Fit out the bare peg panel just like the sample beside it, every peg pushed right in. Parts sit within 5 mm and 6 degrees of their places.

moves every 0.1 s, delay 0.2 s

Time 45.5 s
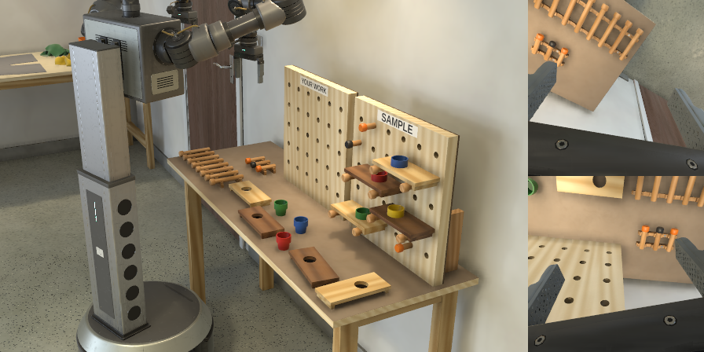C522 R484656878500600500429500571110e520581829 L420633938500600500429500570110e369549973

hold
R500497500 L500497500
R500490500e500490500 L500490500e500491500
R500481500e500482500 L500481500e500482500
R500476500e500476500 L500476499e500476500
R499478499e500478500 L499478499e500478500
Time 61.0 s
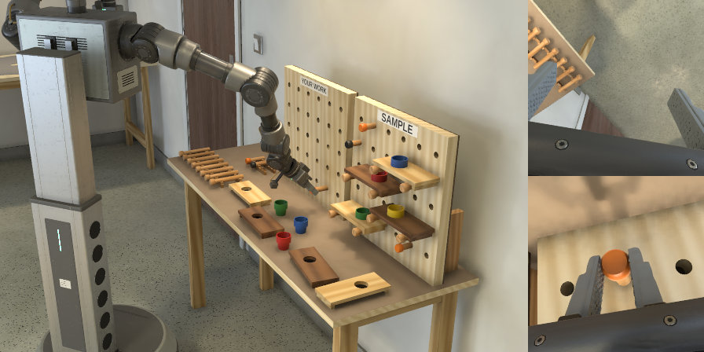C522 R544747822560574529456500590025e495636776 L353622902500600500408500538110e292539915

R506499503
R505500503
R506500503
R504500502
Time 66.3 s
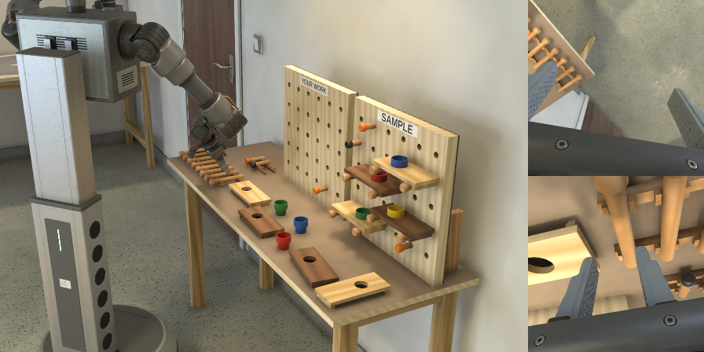C522 R459750883540590519457500590037e467677814 L352622902500600500408500538110e292539915

hold
hold
hold
R502508501
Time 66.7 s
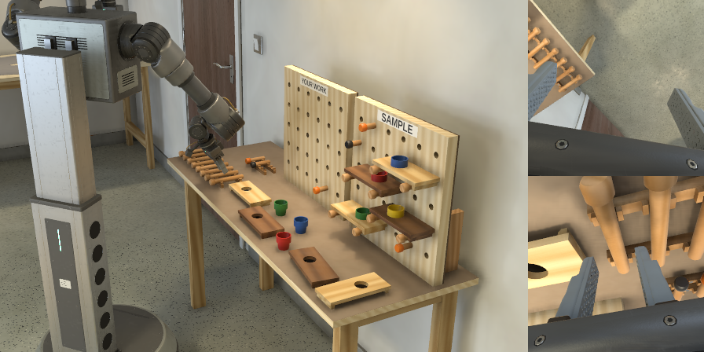C522 R458750884540590519457500590037e466678815 L353622902500600500408500538110e292539915

R505517502500500501500
R508524503
R509525504
R509523504
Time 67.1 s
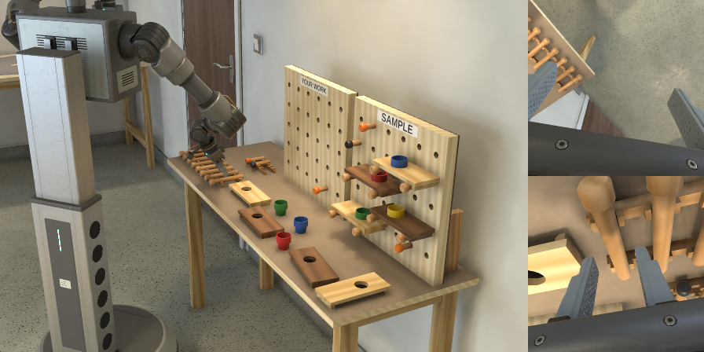C522 R459756885540590519457500590037e468675816 L353622902500600500408500538110e292539915

R508518504501500500463
R504511502
R501505501
hold
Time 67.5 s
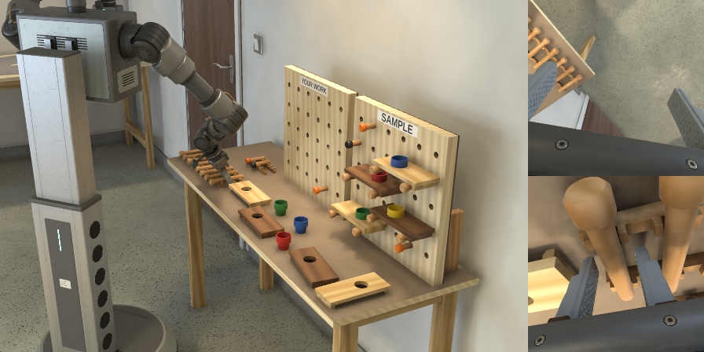C522 R463764886540590519457500590025e468674819 L353622902500600500408500538110e292539915

R500500500
hold
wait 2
R500499500
R500492500e503498500
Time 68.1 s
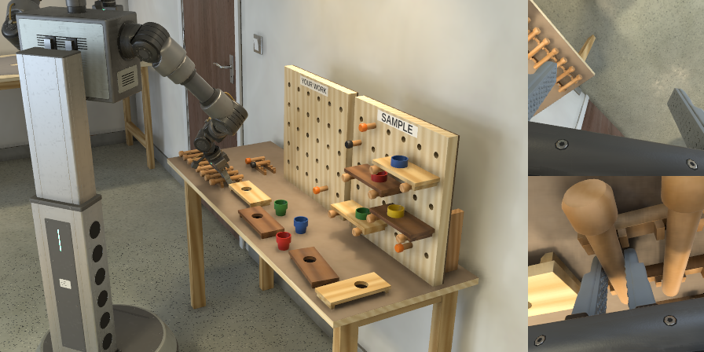C522 R462764886540590520457499590018e469674819 L353622902500600500408500538110e292539915

R501483500e505497498
R506475500e507496495
R514473498
R528478497
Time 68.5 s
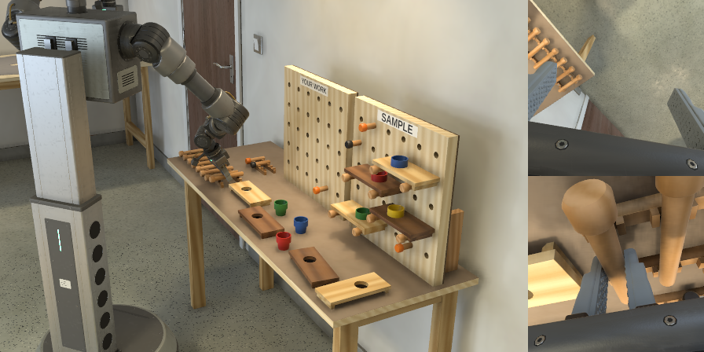C522 R463758887539590520457499590018e470673818 L353622902500600500408500538110e292539915

R540486496
R550492495
R554493495e522478491
R555494496e521477493
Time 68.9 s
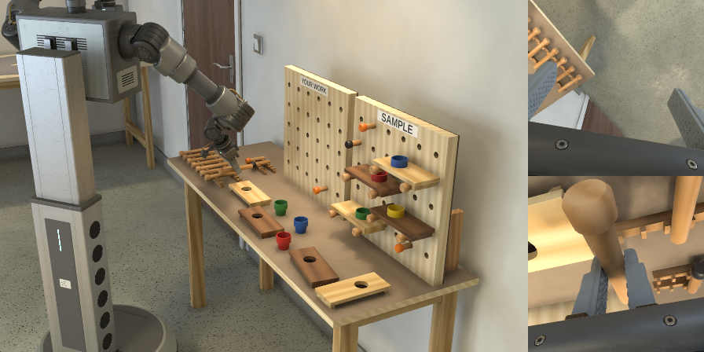C522 R477752885540590519457500590018e477668813 L353622902500600500408500538110e292539915

R553494497
R547495502
R539496507
R530498509
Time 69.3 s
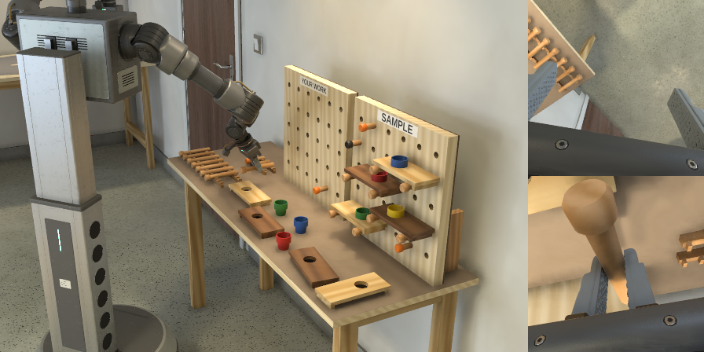C522 R498749884539590519457500590018e483661811 L353622902500600500408500538110e292539915

R520500508
R510500506
R504499502
hold
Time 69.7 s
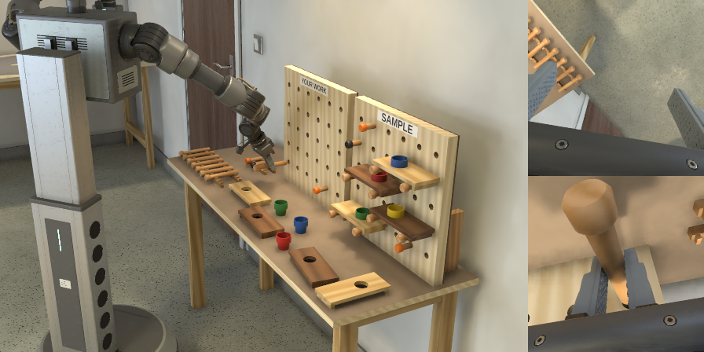C522 R507749887539590519457499590018e484659815 L353622902500600500408500538110e292539915

hold
R499500500
hold
hold
R499501500
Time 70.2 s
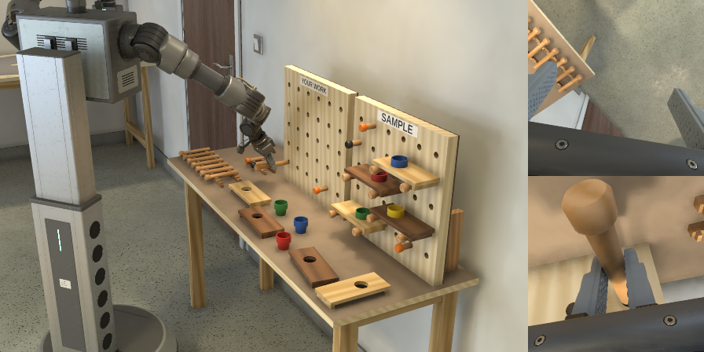C522 R508749887540590520457499590018e484659815 L353622902500600500408500538110e292539915

hold
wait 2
R501499500
R502499500
R503499501
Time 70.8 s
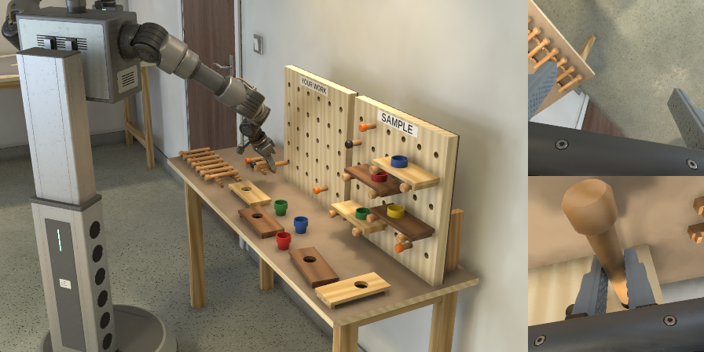C522 R507749887540590520457499590018e484659815 L353622902500600500408500538110e292539915

R504499502
R505499503
R506499503
R504500502
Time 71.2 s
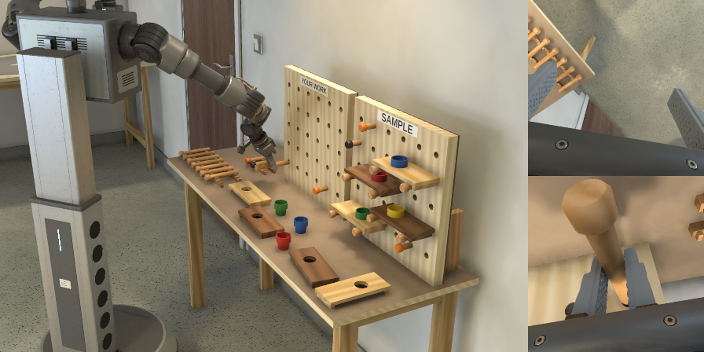C522 R509749888540590520457500590018e484659815 L353622902500600500408500538110e292539915

R502500501
hold
hold
hold
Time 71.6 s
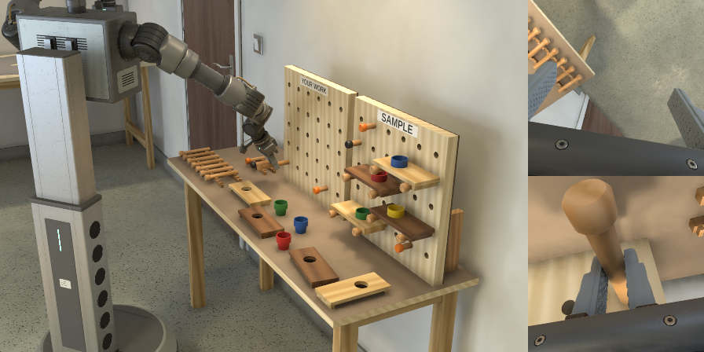C522 R510749888540590520457499590018e484659816 L353622902500600500408500538110e292539915

hold
hold
R500499499
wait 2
R501500500
hold
R501500500
R504500502
R509499504
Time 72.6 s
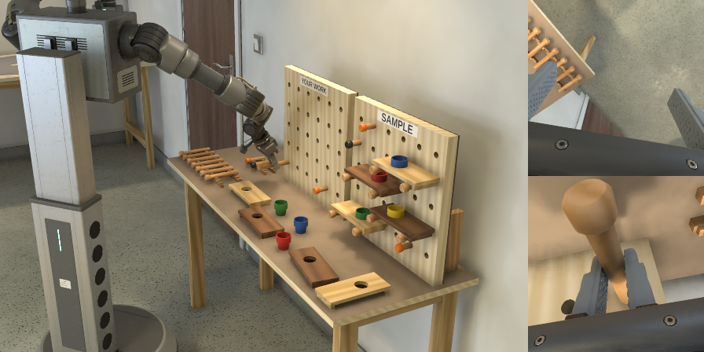C522 R510749889540590520456499590018e484659816 L353622902500600500408500538110e292539915

R512499505
R512500505
R512500505
R511500505
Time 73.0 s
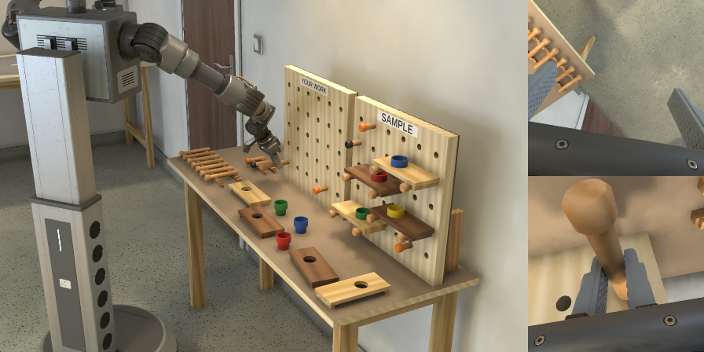C522 R514749890539590520456499590018e483658818 L353622902500600500408500538110e292539915

R507499503
hold
R502499500500500500500
R502499500500500500516
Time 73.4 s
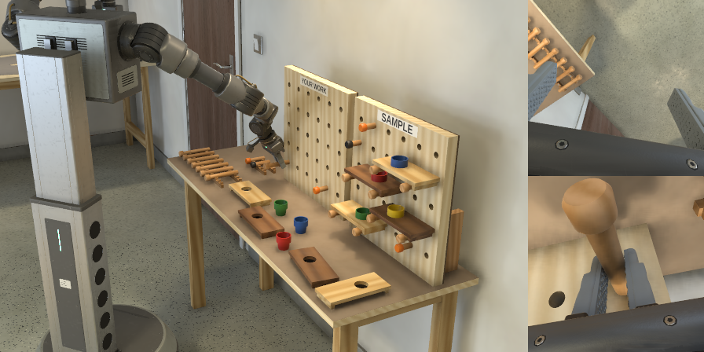C522 R517749892539590519456500590018e483658821 L352622902500600500408500538110e292539915

hold
hold
hold
hold
hold
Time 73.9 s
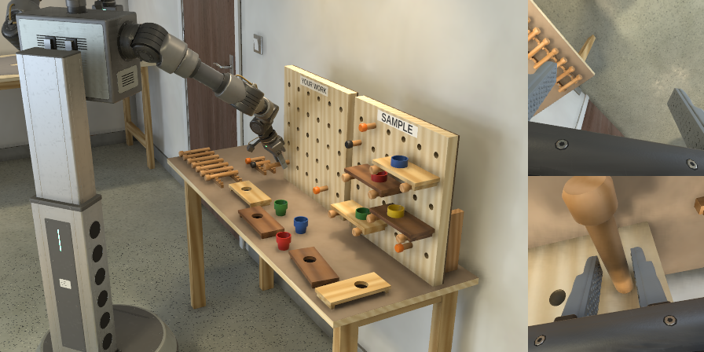C522 R517749891539590519456500590034e483658821 L353622902500600500408500538110e292539915

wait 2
R499499500
R496491499
R491482497
R483474495e510490488
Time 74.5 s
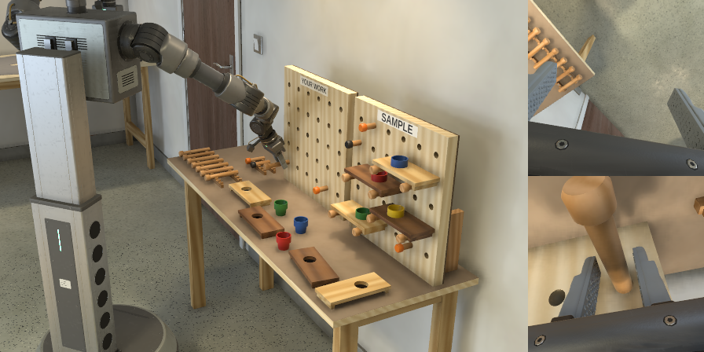C522 R517749892539590519456500590034e483657820 L353622902500600500408500538110e292539915

R473470495500500500504
R460471498
R449477502
R443488504
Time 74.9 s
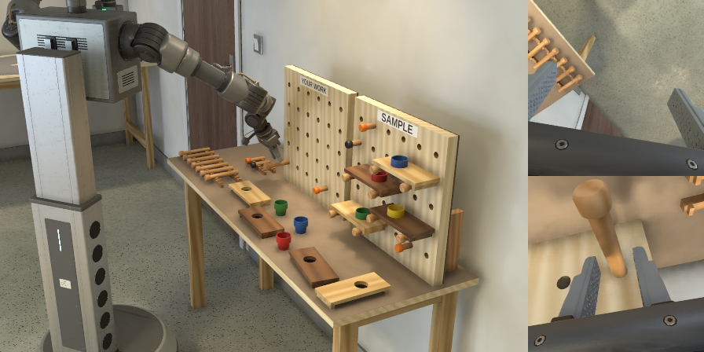C522 R509738890539590520456499590038e486655815 L353622902500600500408500538110e292539915

R440497506e483517519
R440508506
R443517506
R444525505499500500500
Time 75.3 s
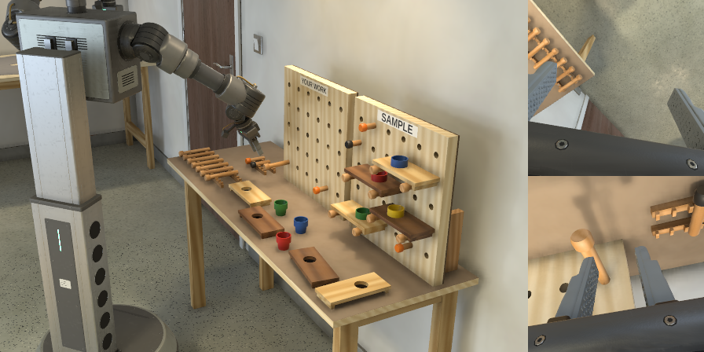C522 R487734892539590520456499590038e481661821 L353622902500600500408500538110e292539915

R446528505e464531511
R448528504e461535503
R452525503e462533497
R463517503e472523499
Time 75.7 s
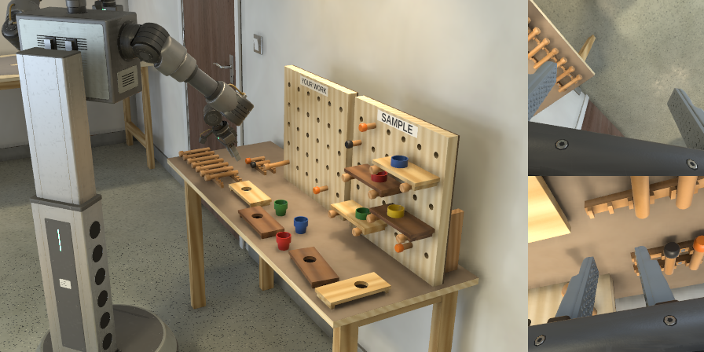C522 R465743894539590519456500590038e467673825 L353622902500600500408500538110e292539915

R474510502e483512502
R487505501
hold
R500500500
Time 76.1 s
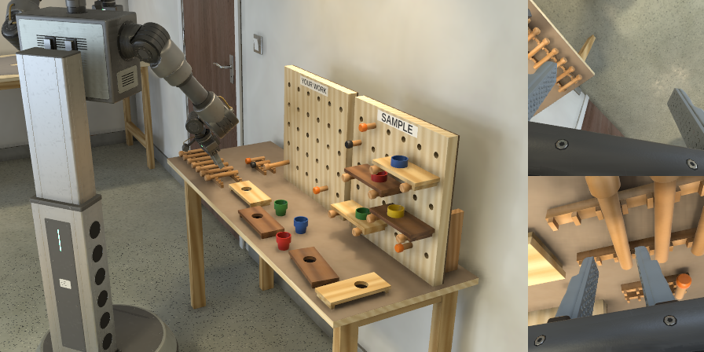C522 R451750895539590519456500590038e459679825 L353622902500600500408500538110e292539915

hold
hold
R503508502
R507517504
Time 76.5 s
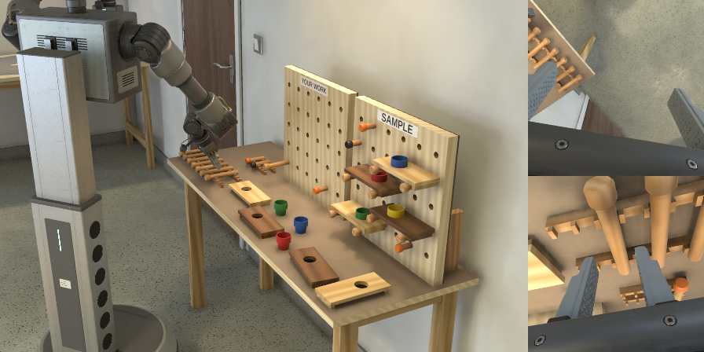C522 R451750895539590519456500590038e459679825 L353622902500600500408500538110e292539915

R511524505
R512525505
R511524505
R509519504500500500462
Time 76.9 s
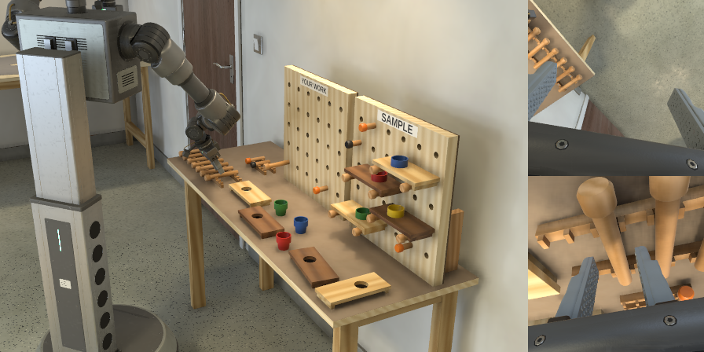C522 R455758897539590519457500590038e462676828 L353622902500600500408500538110e292539915

R505511503
R502504501
hold
hold
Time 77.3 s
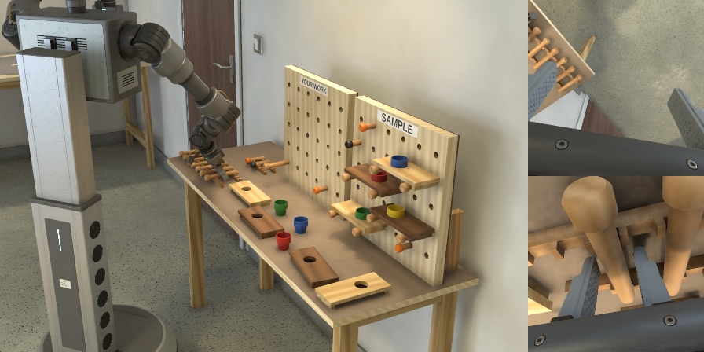C522 R457764898540590519456500590019e462675830 L353622902500600500408500538110e292539915

hold
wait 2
R500499500
R500491500
R500482500e505497497
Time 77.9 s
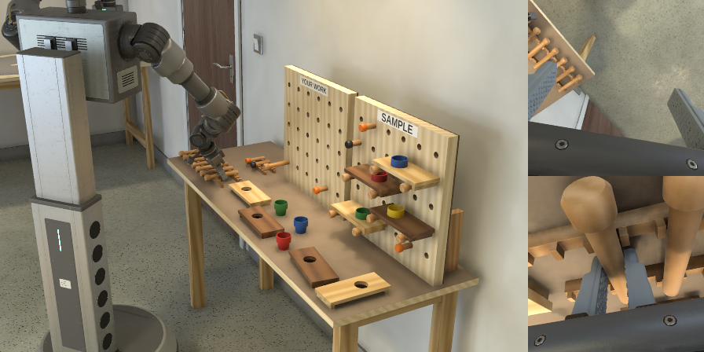C522 R457764898539590519456500590018e462675830 L353622902500600500408500538110e292539915

R501476499e506497495
R504475496e506498493
R511482488500500500500
R519490478
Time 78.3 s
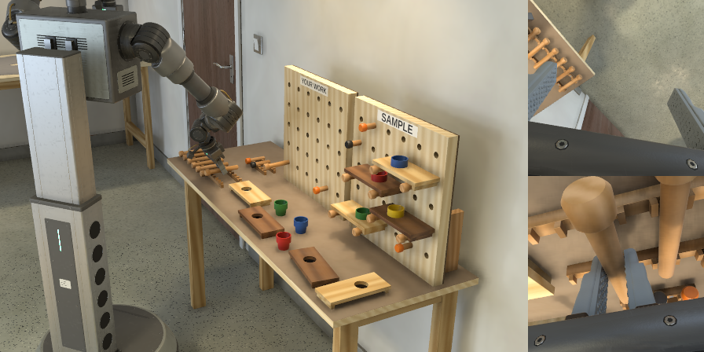C522 R458755897539590519456500590018e464675828 L353622902500600500408500538110e292539915

R527495463
R533496452
R537496445e534479451
R540496445e535472452
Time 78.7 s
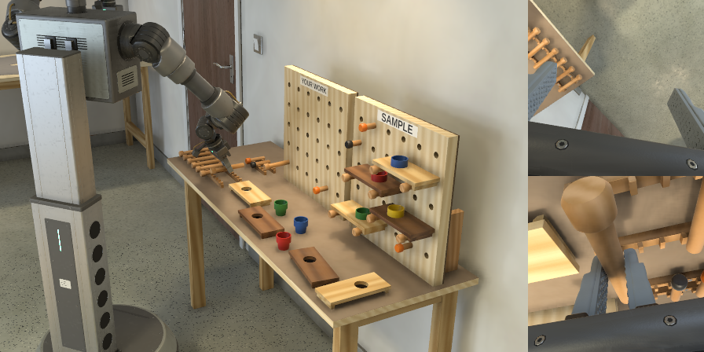C522 R467752885539590519456500590018e472672815 L353622902500600500408500538110e292539915

R545496449e532467455
R550496454e528466458
R555496461e524466464
R559497466e519468470
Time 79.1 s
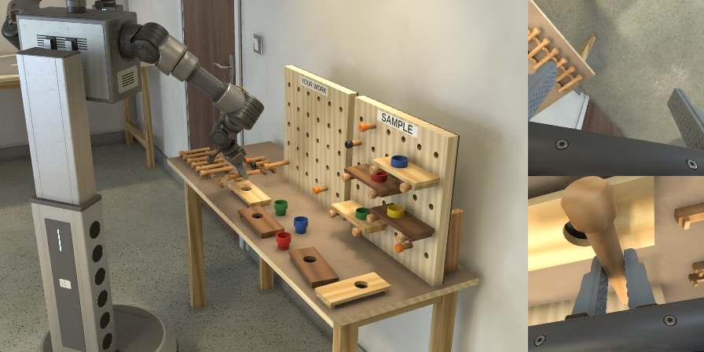C522 R485751864539590519457500590018e485660796 L353622902500600500408500538110e292539915

R561496473e514472477
R560496478e511477484
R553497488
R545498498
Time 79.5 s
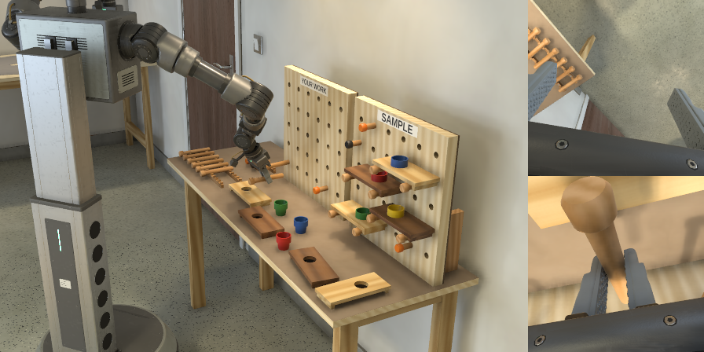C522 R508750852539590519456500590018e492648787 L353622902500600500408500538110e292539915

R533499505
R524499508
R512499505
hold
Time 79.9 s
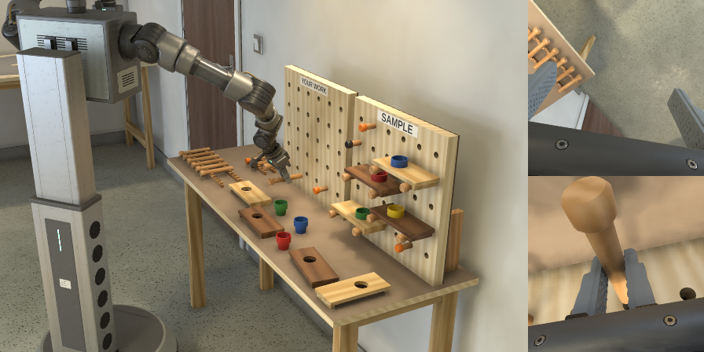C522 R523749853539590519456500590018e492647788 L353622902500600500408500538110e292539915

hold
R499500500
hold
R500500501
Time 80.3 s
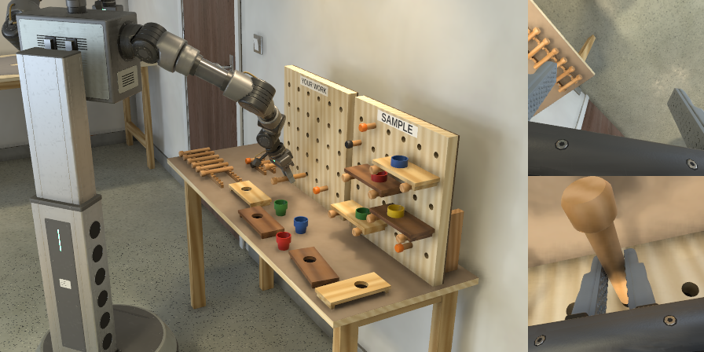C522 R524749853539590519456500590018e492647789 L353622902500600500408500538110e292539915

R502499501
R503499502
R504499503
R505499503
R506499503
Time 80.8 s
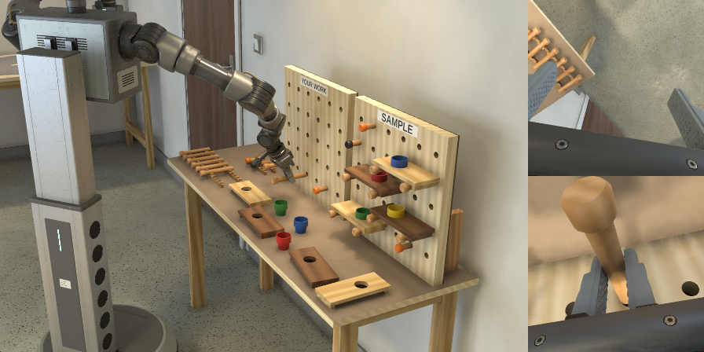C522 R525749854539590519456500590018e492648790 L353622902500600500408500538110e292539915

R505500502
hold
hold
hold
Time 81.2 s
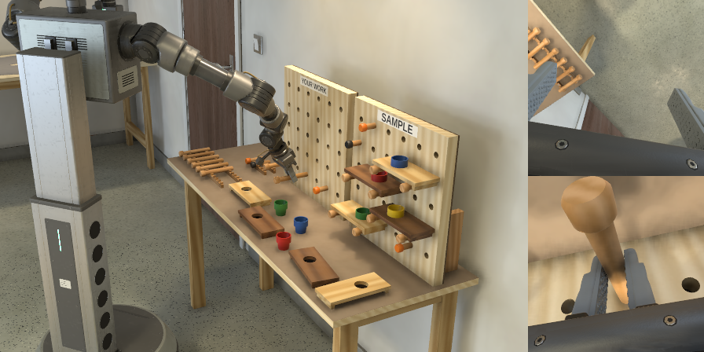C522 R527749855539590519456500590018e492648791 L353622902500600500408500538110e292539915

R504499502
R508499504
R511500506
R512500506
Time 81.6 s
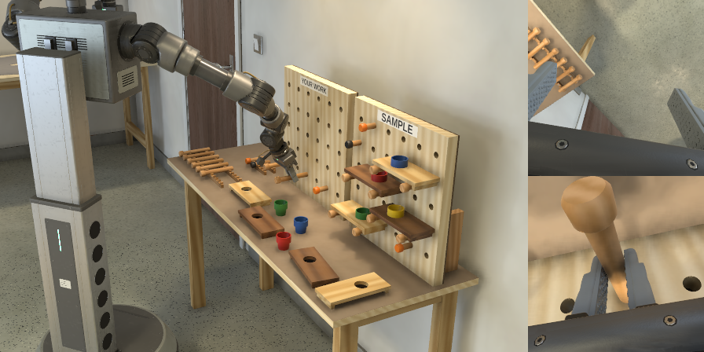C522 R528749856539590519456500590018e492648791 L353622902500600500408500538110e292539915

R512500506
R510499505
R506499503
hold
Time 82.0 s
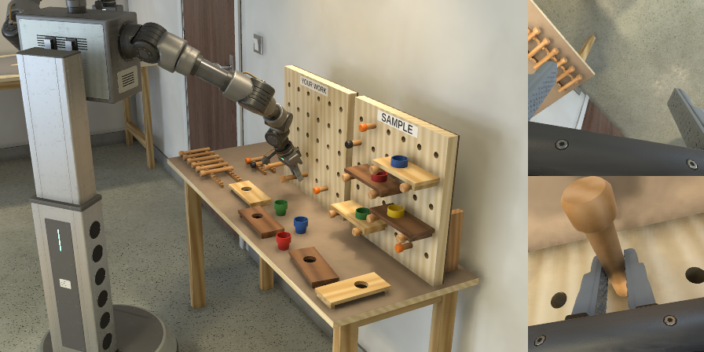C522 R533749858539590519456500590018e492649795 L353622902500600500408500538110e292539915

hold
R501500500500500500516
hold
hold
R500500500
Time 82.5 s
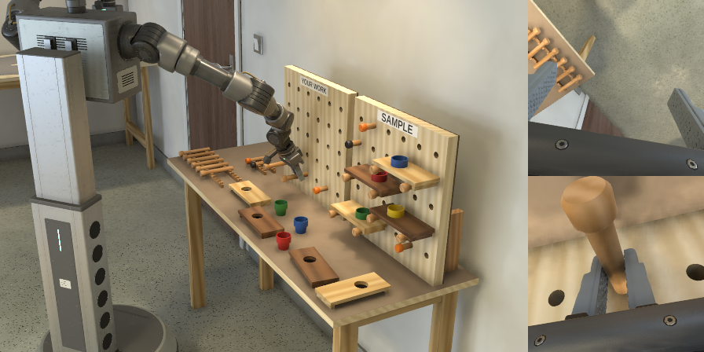C522 R533749858539590519456500590020e492649795 L353622902500600500408500538110e292539915

hold
R499499500
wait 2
R499499500
R496492498
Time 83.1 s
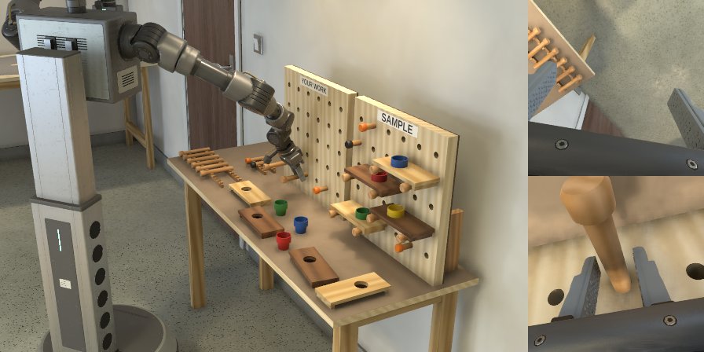C522 R533749858539590519456500590034e492649795 L353622902500600500408500538110e292539915

R492483497500499500500
R487474497500494500500
R481470498500487501540
R478472502499478502540
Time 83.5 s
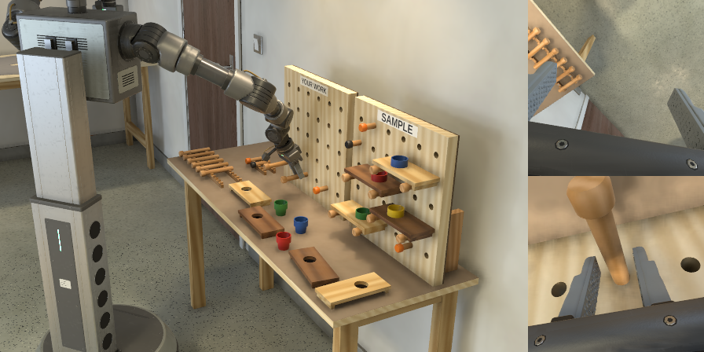C522 R531743857538590520454500589034e494645791 L353622902500600500408500538110e292539915

R476479506498471502540e508476488
R476485509498467502533
R477488510498465502500
R477491510498464502500
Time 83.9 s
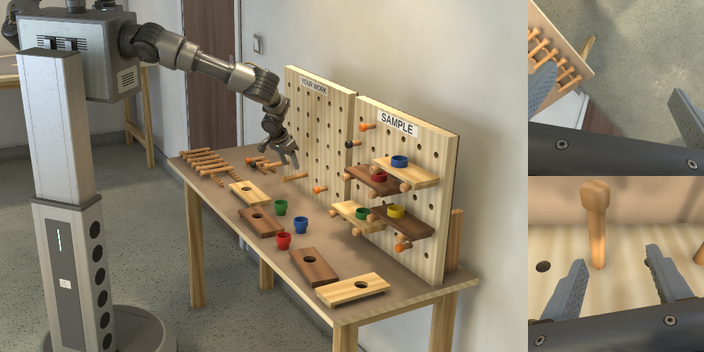C522 R521734859527591530425500567072e497636785 L353622902500600500408500538110e292539915

R476492509498463501500
R476493509498463501500
R476494509498463501500
R476497509497464501500
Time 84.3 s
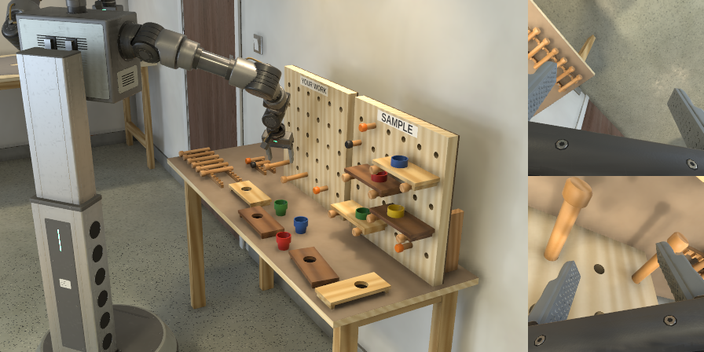C522 R512730863509593537402500522076e498633785 L353622902500600500408500538110e292539915

R475498508497464500500
R475500508497463500500
R475502507498463499500
R477504507498464499500
